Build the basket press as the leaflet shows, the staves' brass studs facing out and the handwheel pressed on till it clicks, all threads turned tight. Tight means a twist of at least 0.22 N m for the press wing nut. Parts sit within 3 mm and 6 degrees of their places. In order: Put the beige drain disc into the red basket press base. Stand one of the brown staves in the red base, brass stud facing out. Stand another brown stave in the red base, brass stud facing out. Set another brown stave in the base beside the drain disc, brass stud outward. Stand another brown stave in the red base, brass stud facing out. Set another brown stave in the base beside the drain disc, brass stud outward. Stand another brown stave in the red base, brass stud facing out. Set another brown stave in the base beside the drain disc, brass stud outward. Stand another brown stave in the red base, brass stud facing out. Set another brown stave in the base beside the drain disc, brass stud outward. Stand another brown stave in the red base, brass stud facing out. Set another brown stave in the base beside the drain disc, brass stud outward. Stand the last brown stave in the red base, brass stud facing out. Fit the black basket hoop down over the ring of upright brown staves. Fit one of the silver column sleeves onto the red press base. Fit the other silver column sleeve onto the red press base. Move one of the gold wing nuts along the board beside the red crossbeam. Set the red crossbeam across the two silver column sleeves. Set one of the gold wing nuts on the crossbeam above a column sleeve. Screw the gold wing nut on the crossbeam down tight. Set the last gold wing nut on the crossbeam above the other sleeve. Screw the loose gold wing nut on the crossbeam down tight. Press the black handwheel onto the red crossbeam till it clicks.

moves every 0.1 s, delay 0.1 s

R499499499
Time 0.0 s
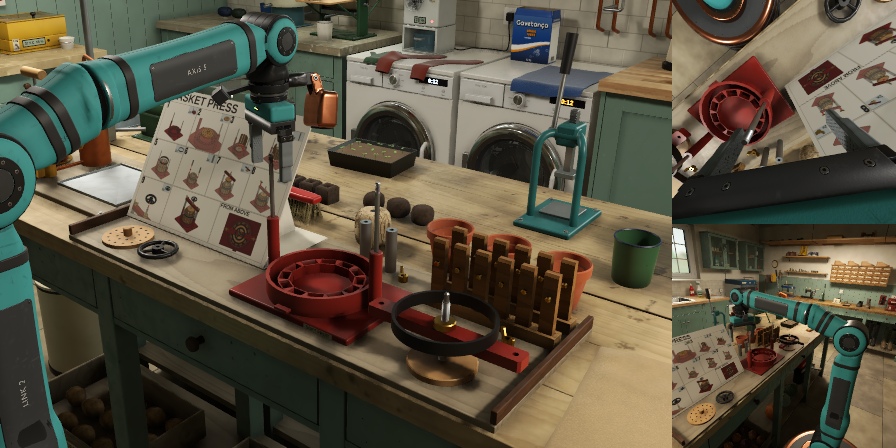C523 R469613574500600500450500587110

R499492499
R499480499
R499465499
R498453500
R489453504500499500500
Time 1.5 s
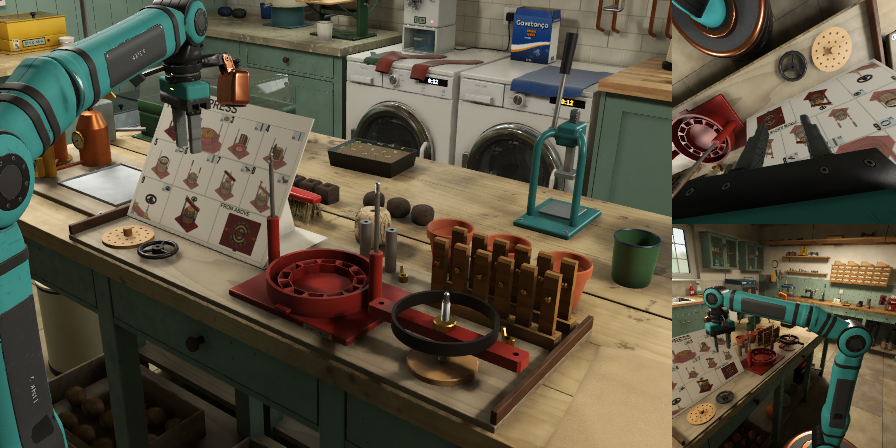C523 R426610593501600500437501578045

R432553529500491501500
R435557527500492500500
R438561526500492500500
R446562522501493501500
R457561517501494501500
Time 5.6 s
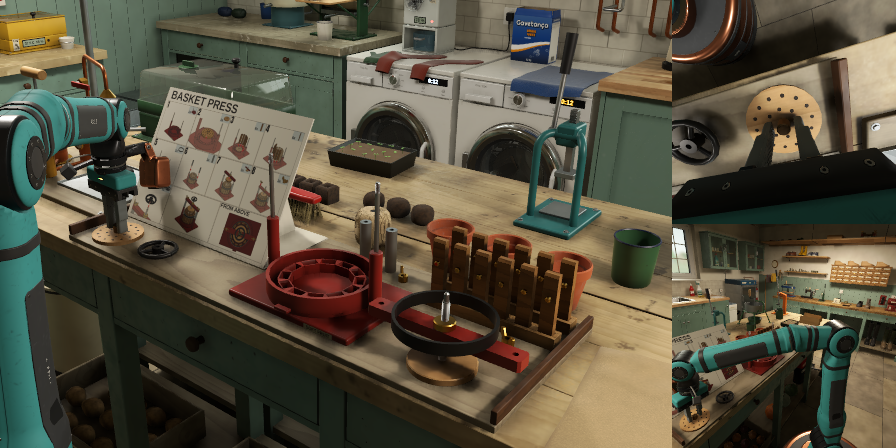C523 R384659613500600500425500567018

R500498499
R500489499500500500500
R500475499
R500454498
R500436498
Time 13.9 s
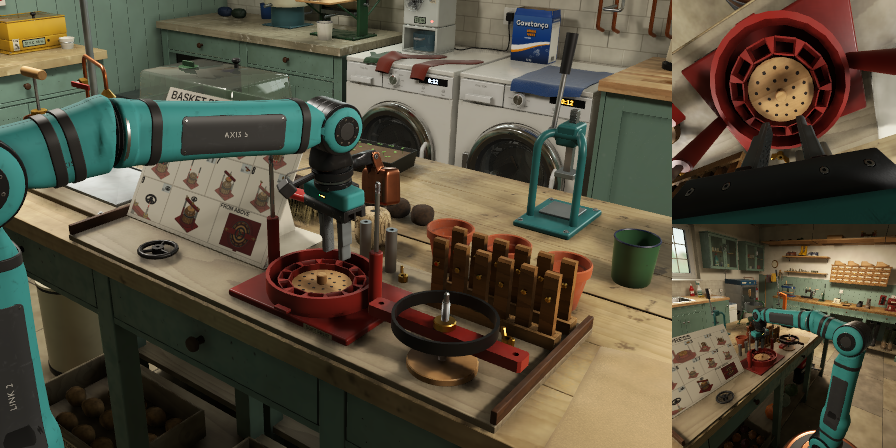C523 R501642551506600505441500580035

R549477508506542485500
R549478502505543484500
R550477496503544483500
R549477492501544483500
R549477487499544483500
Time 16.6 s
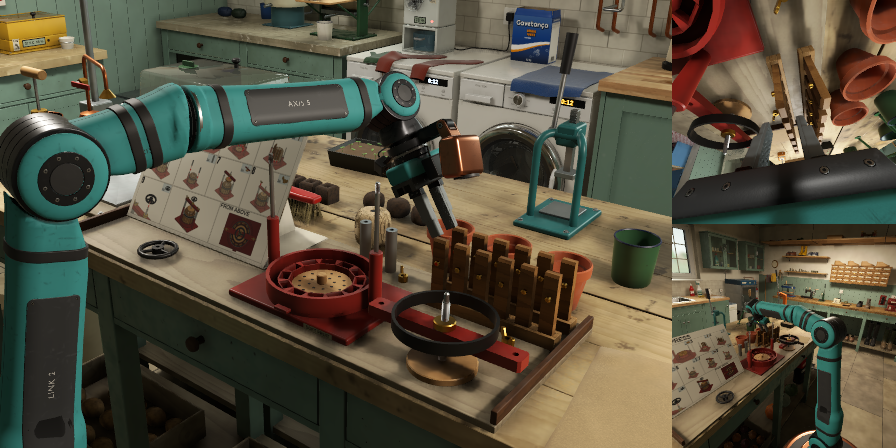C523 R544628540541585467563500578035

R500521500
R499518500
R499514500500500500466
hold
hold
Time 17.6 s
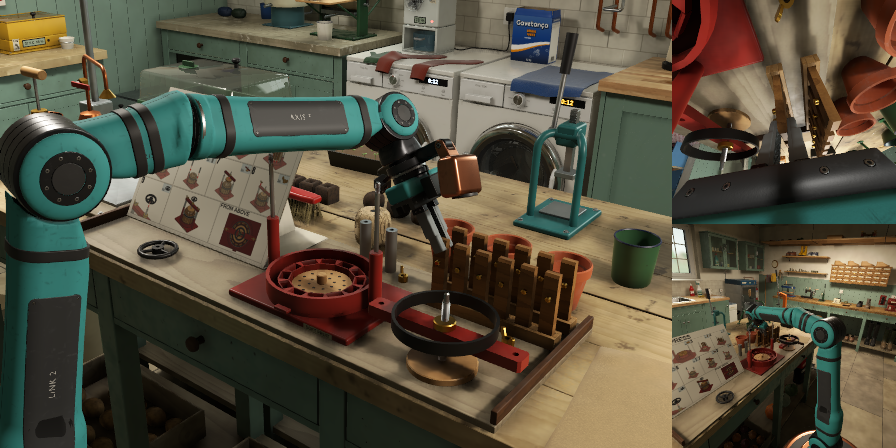C523 R544635540541585466563500578011

R497447503500484500500
R492443508500474500500
R485446513501467500500
R474459519501462499500
R464474521501459499500
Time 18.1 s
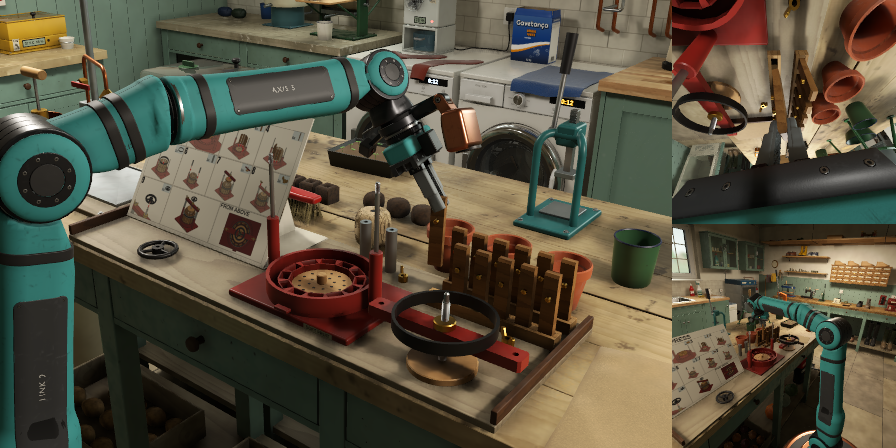C523 R542616543549585479538501592011

R455485518501456499500
R449490511501454500500
R447491502501453500500
R446491493501453500500
R449491483501454500500
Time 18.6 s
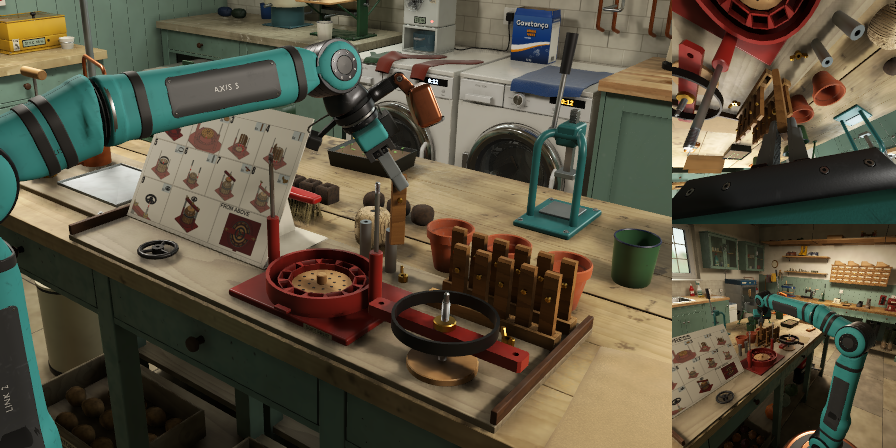C523 R524610548552585511479501598011

R452493475500456501500
R461502470500461501500
R470513471500467500500
R481529478501475500500
R489539487500482500500
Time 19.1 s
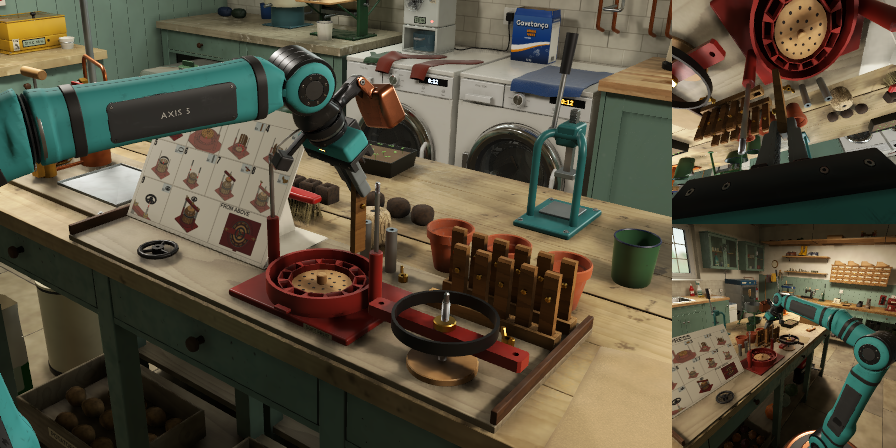C523 R508611539538585537431500572011

R494538494500489500500
R497530498
R498517499
hold
hold
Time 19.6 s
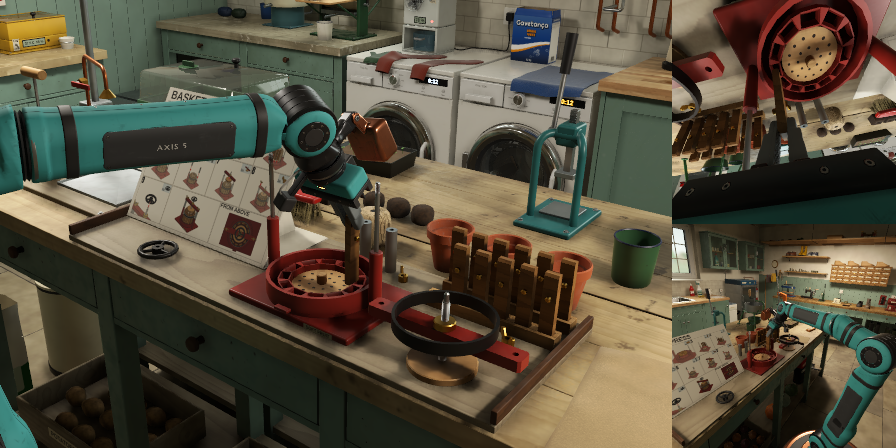C523 R506623537533585542422500562011

hold
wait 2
R499501500
R499503500500501500500
R499505500
R499506500
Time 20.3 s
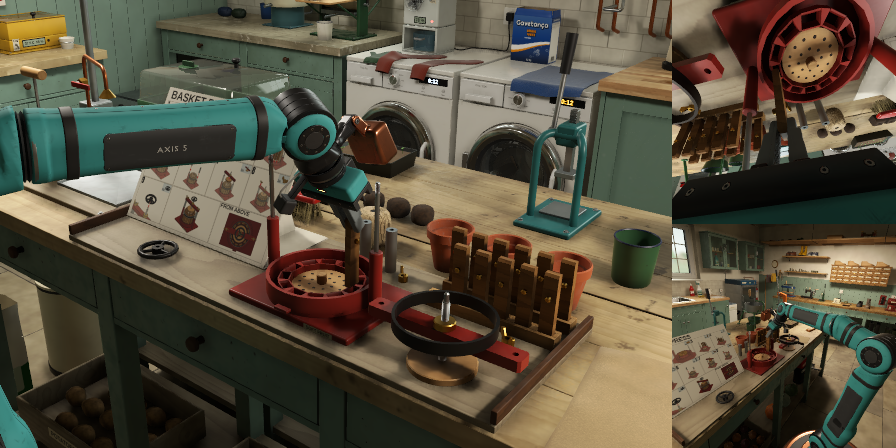C523 R506624537534585541422500563011

R499506500
R499506500
R499506500
R499506499
R499506499
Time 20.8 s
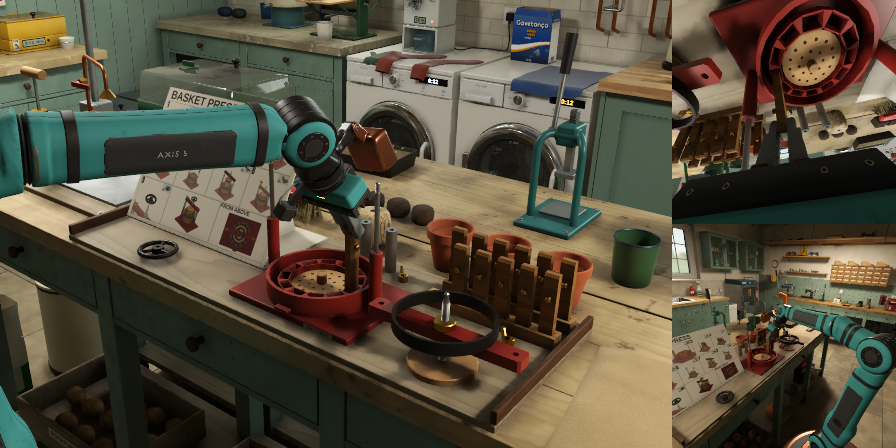C523 R506627537534585541422500563011

R499506499
R499506500
R499506500
R499506500
R499506499
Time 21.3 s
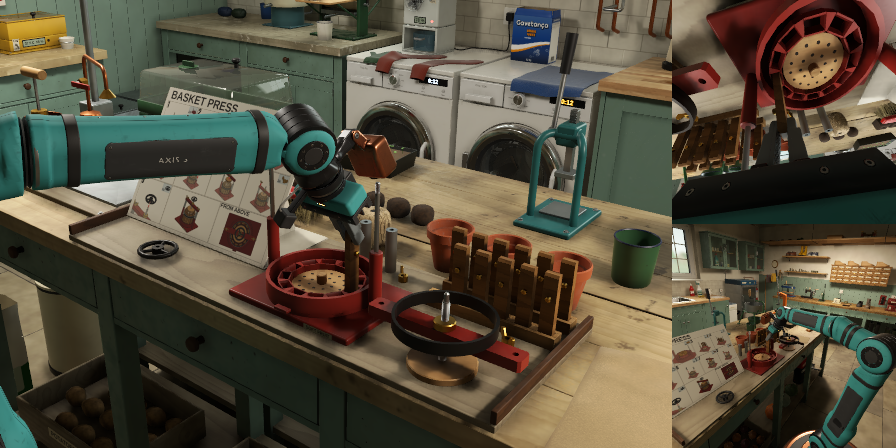C523 R506630537534585541422500563011

hold
hold
hold
R499499500
R499499500500500500500
hold
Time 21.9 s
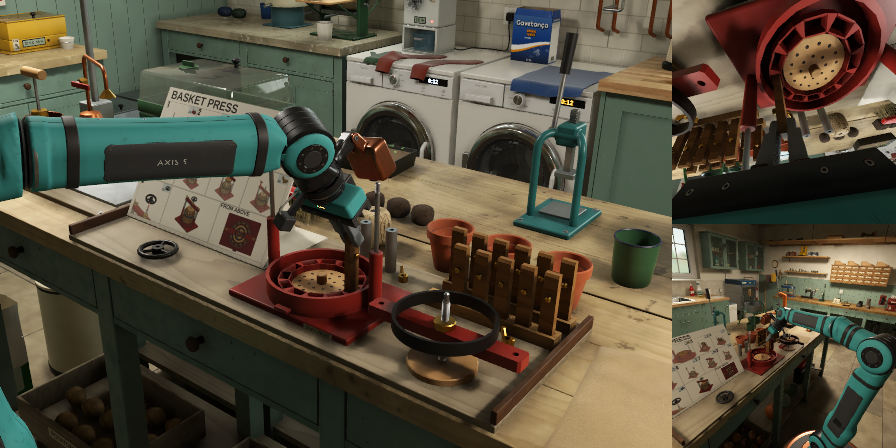C523 R506631537534584542423500563011

hold
hold
hold
R499499499500500500511
hold
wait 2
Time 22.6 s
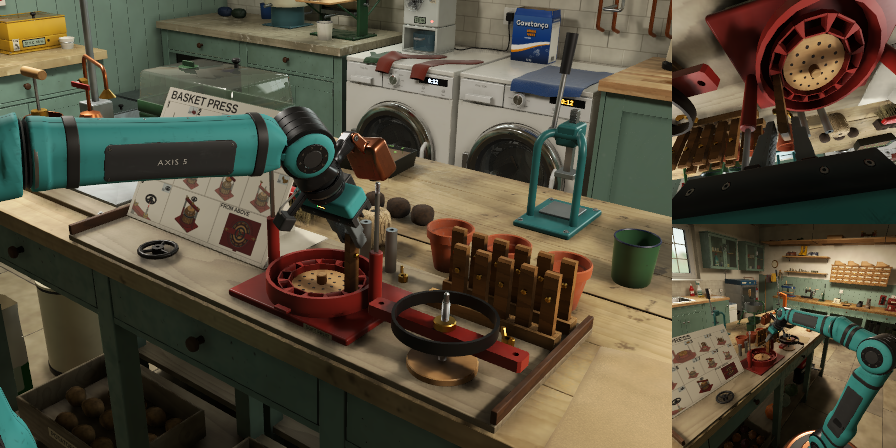C523 R506631537534584541423500563022

R499493500
R499482500
R501468501500502501500
R503456504499506502500
R508456513497513504500
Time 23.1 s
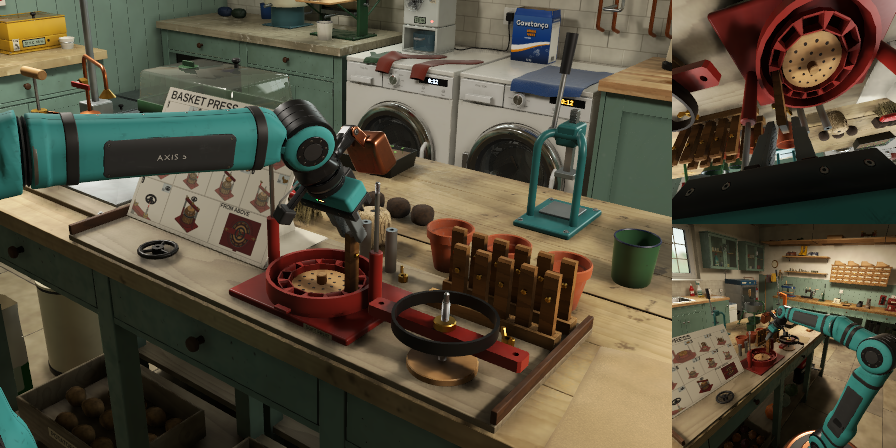C523 R506627537534584541423500563022

R516464526494521506500
R525478537493529508512
R534490542492536510500
R540499538493540512500
R546502528494543513500
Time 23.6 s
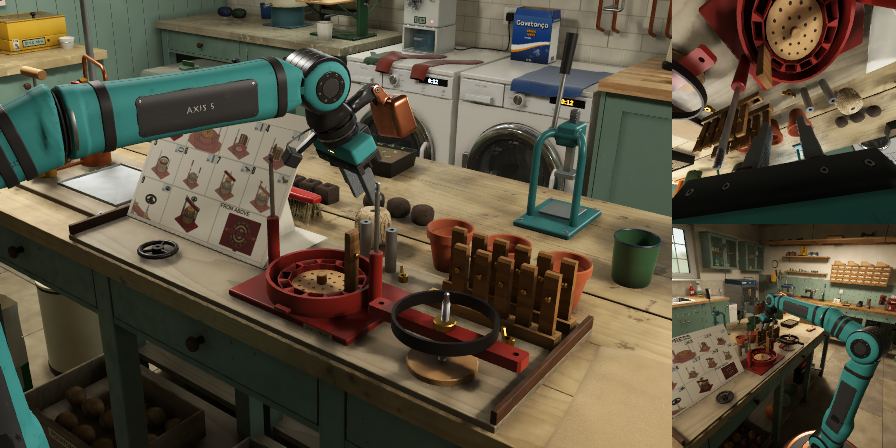C523 R513614547536590525444499583034

R551504516495544514500
R553504504497544515500
R553505491499544516500
R551505479501543516500
R546505466502542515500
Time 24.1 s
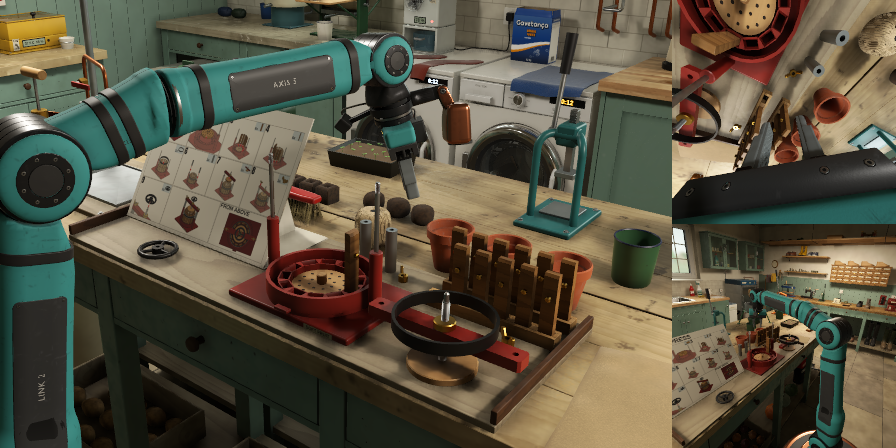C523 R533616553524597501500499600034

R540506456503541514500
R532512454504537512500
R523522459505531510500
R514528471504523507500
R507529484502514504500
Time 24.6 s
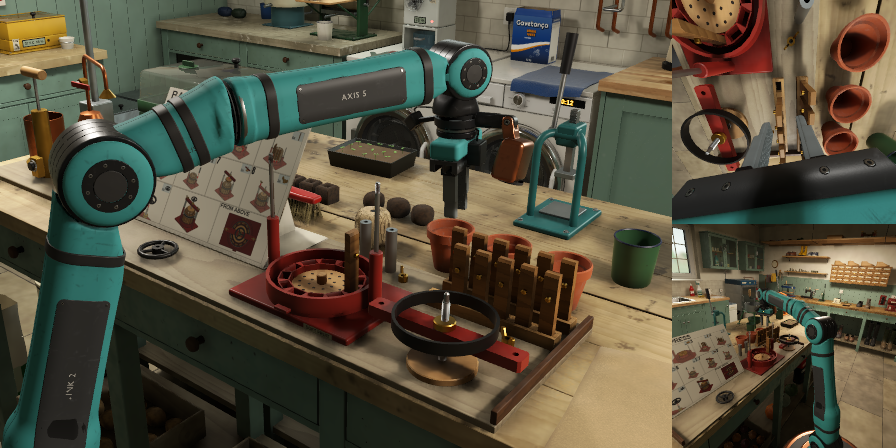C523 R549620538504600498552500585034

R503521494501507502500
hold
R499504500
hold
hold
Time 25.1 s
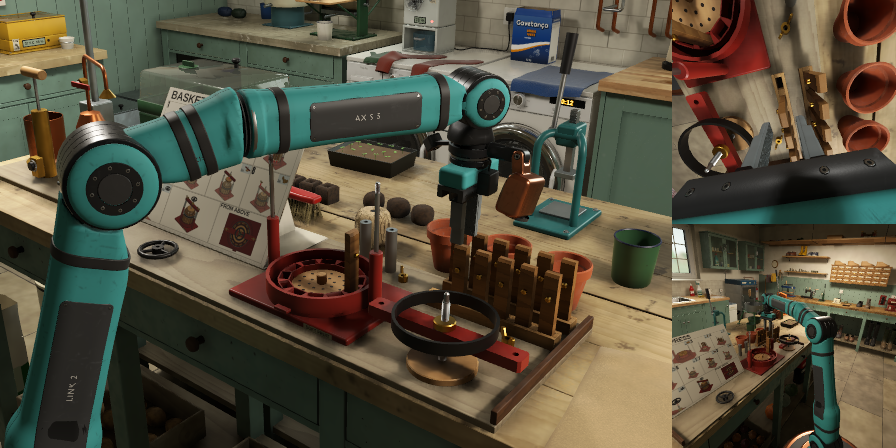C523 R551628535499600500563500578034

hold
R499505499
R499512499
R499518499
R498519500
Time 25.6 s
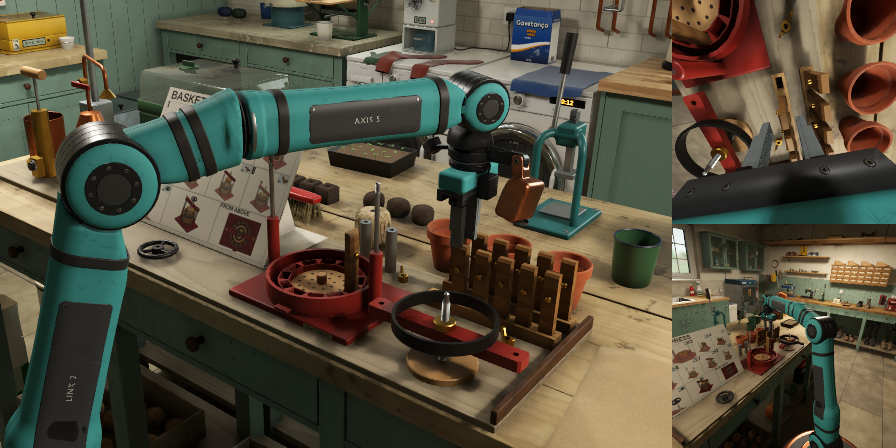C523 R551631534500600500562500578034

R498516500
R498512500500500499466
hold
hold
hold
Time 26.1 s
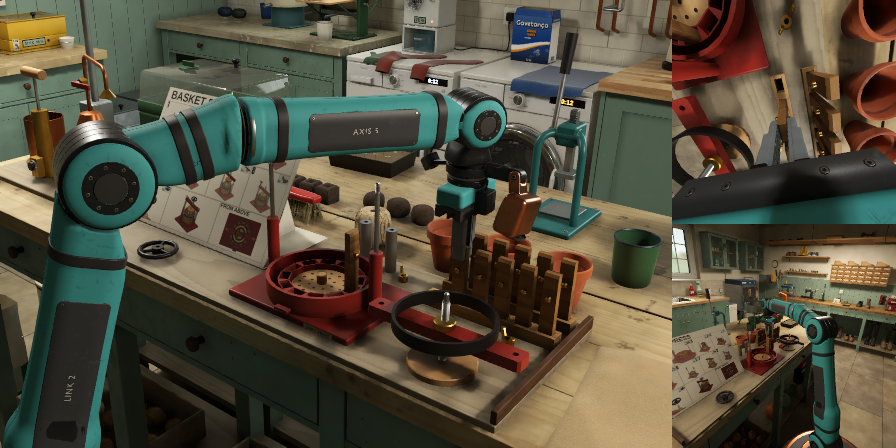C523 R551636534500600500562500578011

R500498500
R500488500
R499477500500499500500
R495466500500492500500
R490461501500482500500
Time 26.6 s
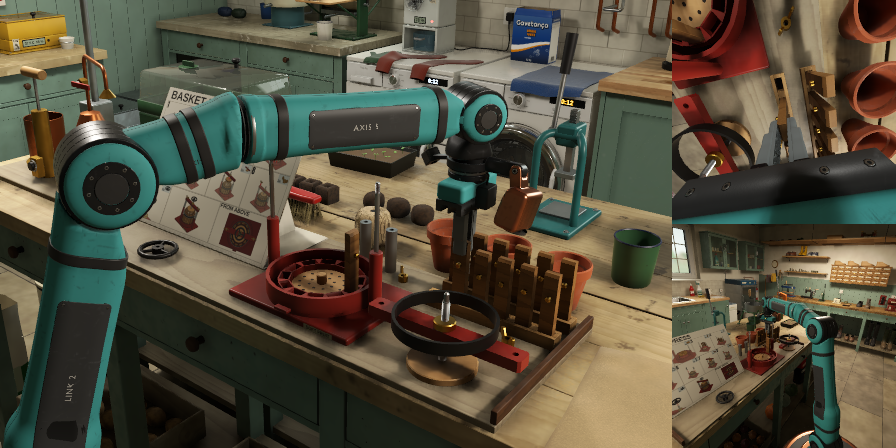C523 R551633535500600500562500578011

R481464504500469500500
R473468506500459500500
R467476507500451500500
R464481507500448500500
R464486507500446500500
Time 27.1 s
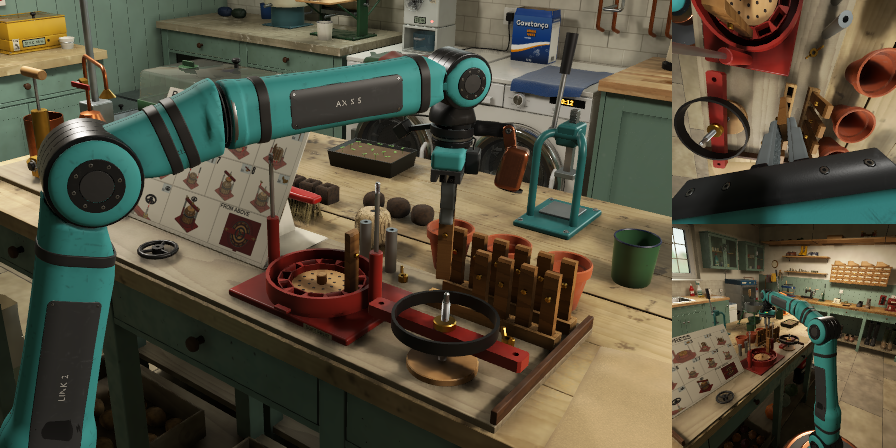C523 R543620536500600500519500598011

R465489507500446500500
R465492507501446500500
R465493507501446501500
R464495507501446501500
R463496507500446501500
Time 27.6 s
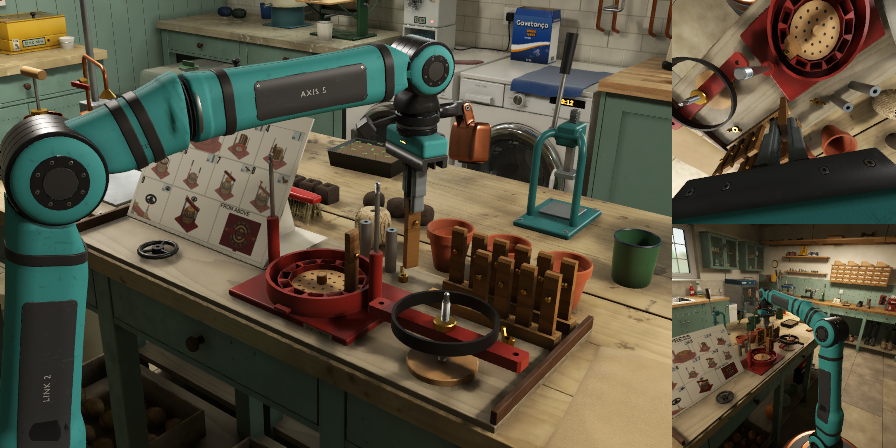C523 R528617539500600500441500581011

R461497508500447500500
R460498508500449500500
R462500508501455500500
R466503506500464500500
R475510504500476500500
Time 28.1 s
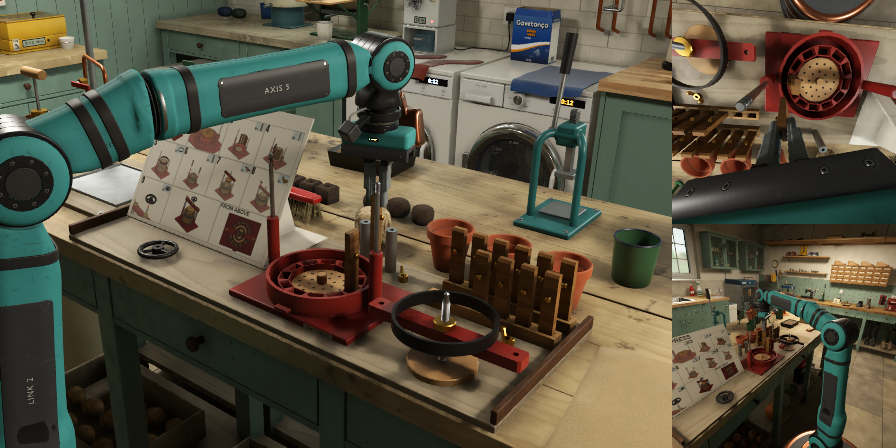C523 R513617543500600500404500527011

R484517502500486500500
R493522501
R497522500
R498515500
hold
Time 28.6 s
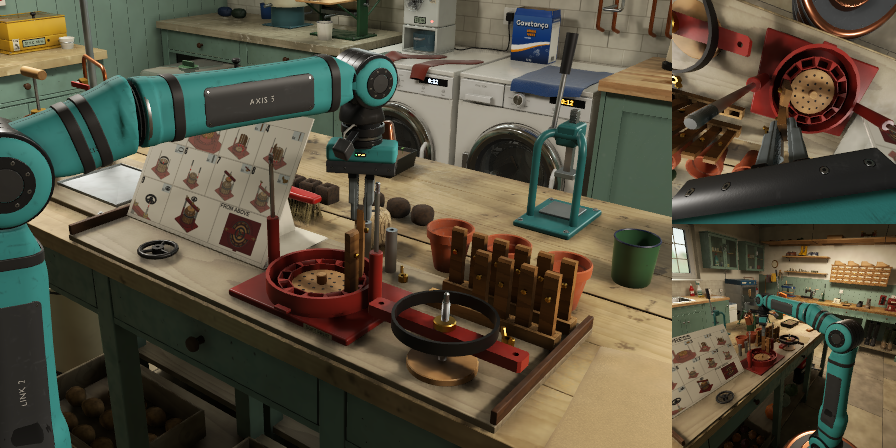C523 R509624543500600500401500515011

R499502499
hold
hold
hold
R499500500
R499502500
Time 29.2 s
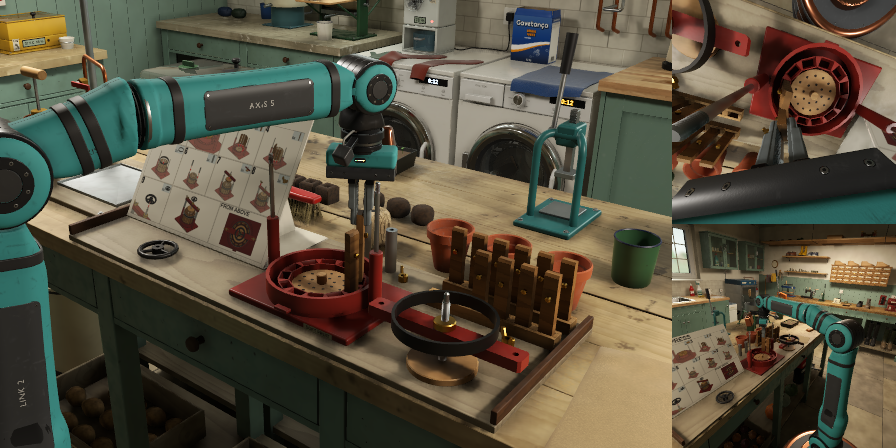C523 R509625543500600500401500515011

R499504501
R499505500
R499505500
R499505499
R499505499
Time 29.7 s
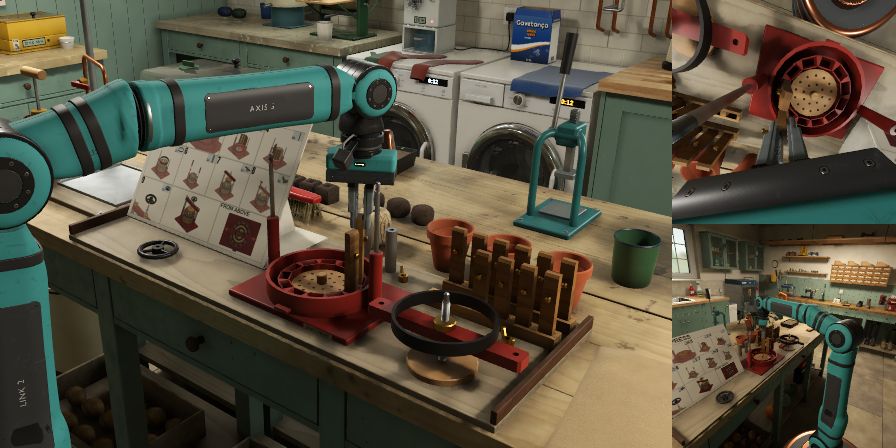C523 R509627544500600500401500515011

R500505499
R500505500
R499505500
R499506500
R499506499
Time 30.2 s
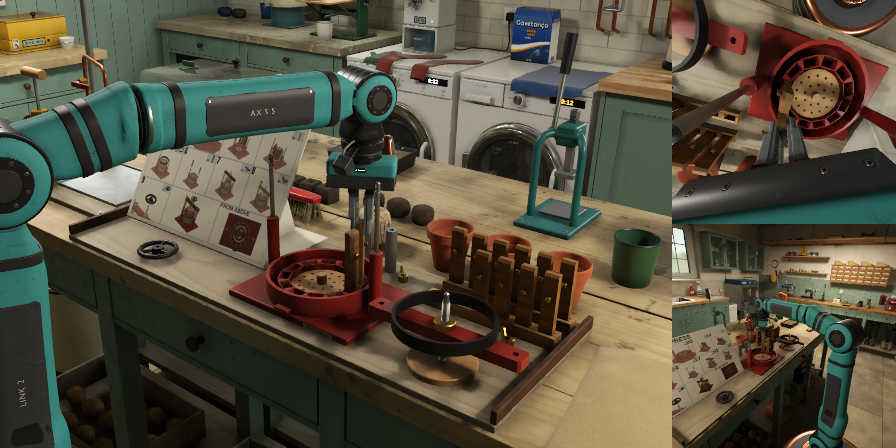C523 R509630544500600500401500515011

R499504499
hold
hold
R499499499
hold
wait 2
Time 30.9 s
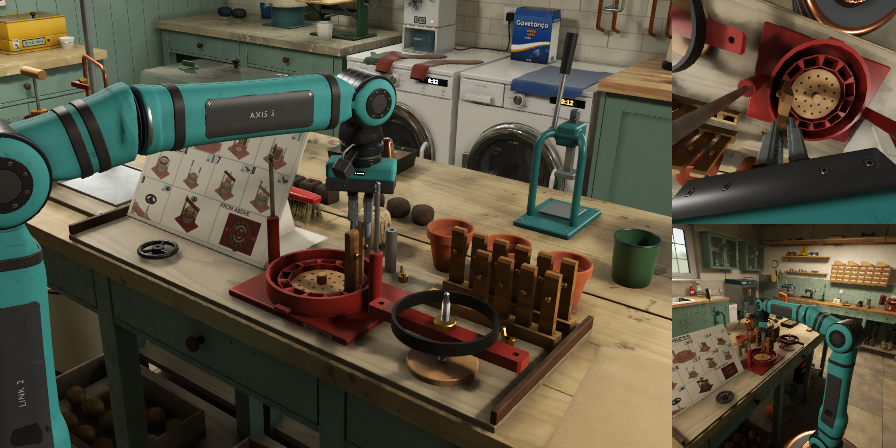C523 R509631544500600500401500515011

R499499500500500500511
hold
hold
hold
R500498499
R500491499
